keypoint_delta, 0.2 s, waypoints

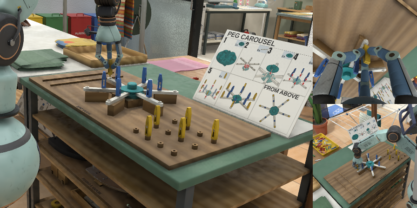R -148 350 1429, 7 100 4, 82 -8 57, 10, tips 0 -9 145, 13 8 146, -13 8 146. Base. Camera 1302, 3 32 95, 100 -8 0

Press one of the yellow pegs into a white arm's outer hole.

R502505499508500507492501495t500504498i486497493m515496493 B500500500
